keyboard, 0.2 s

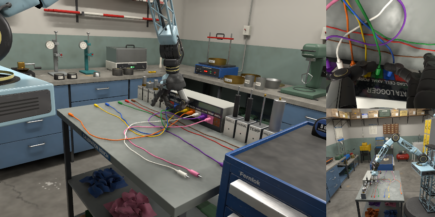R 74 344 1129, 13 98 12, -72 1 69, 16, tips 0 -21 158, 30 116 164, 0 18 160, -30 117 163. Base. Camera 1242, 2 29 96, 100 -6 0

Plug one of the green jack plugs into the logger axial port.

> a6 r2 s5 z9 thumb 0 0 -2 index 0 4 -3 ring 0 4 -4
